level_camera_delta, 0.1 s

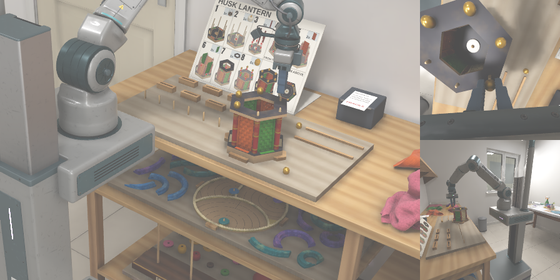R 241 827 1765, 0 100 0, 27 0 96, 16. Base. Camera 1027, 2 50 87, 100 -5 0

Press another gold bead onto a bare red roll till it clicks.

R500505500500500500484 B500500500
